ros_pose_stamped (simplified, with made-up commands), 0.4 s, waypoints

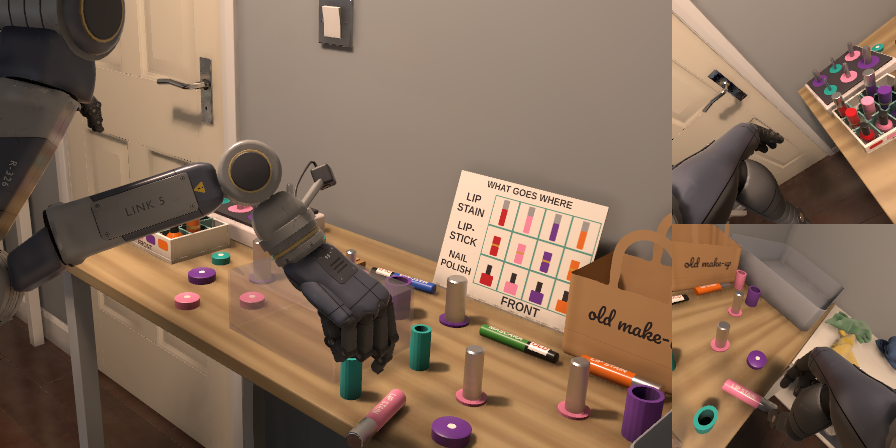R 255 -481 102, 14 3 -99, 23 -97 0, 18, tips 15 24 125, 15 70 125, 7 44 74, -10 40 66, -21 39 59. L 382 378 192, 0 0 -100, -100 0 0, 96, tips 15 12 123, 21 -106 124, 4 -106 125, -13 -107 122, -28 -104 102. Base. Camera -341 -1016 539, 68 65 -33, 70 -72 2
right_pose: {position: {x: 0.2548, y: -0.4810, z: 0.1023}, orientation: {x: -0.990, y: -0.117, z: -0.073, w: 0.008}}
right_gripper: {position: 0.0180}
right_thumb: {thumb_x: 0.0150, thumb_y: 0.0239, thumb_z: 0.1245}
right_index: {index_x: 0.0151, index_y: 0.0699, index_z: 0.1254}
right_middle: {middle_x: 0.0066, middle_y: 0.0438, middle_z: 0.0745}
right_ring: {ring_x: -0.0096, ring_y: 0.0402, ring_z: 0.0658}
right_little: {little_x: -0.0210, little_y: 0.0392, little_z: 0.0595}
left_pose: {position: {x: 0.3819, y: 0.3778, z: 0.1921}, orientation: {x: 0.707, y: -0.707, z: -0.001, w: 0.000}}
left_gripper: {position: 0.0960}
left_thumb: {thumb_x: 0.0150, thumb_y: 0.0120, thumb_z: 0.1231}
left_index: {index_x: 0.0211, index_y: -0.1057, index_z: 0.1242}
left_middle: {middle_x: 0.0040, middle_y: -0.1062, middle_z: 0.1253}
left_ring: {ring_x: -0.0125, ring_y: -0.1069, ring_z: 0.1215}
left_little: {little_x: -0.0281, little_y: -0.1044, little_z: 0.1022}
base: {forward: 0.0000, left: 0.0000, turn_left: 0.000}

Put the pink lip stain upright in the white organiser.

right_pose: {position: {x: 0.2390, y: -0.4929, z: 0.0767}, orientation: {x: -0.990, y: -0.118, z: -0.076, w: 0.008}}
right_gripper: {position: 0.0184}
right_index: {index_x: 0.0148, index_y: 0.0705, index_z: 0.1259}
right_ring: {ring_x: -0.0101, ring_y: 0.0405, ring_z: 0.0655}
right_little: {little_x: -0.0208, little_y: 0.0393, little_z: 0.0596}
left_pose: {position: {x: 0.3822, y: 0.3782, z: 0.1919}, orientation: {x: 0.707, y: -0.707, z: -0.001, w: 0.000}}
base: {forward: 0.0001, left: -0.0001, turn_left: 0.000}
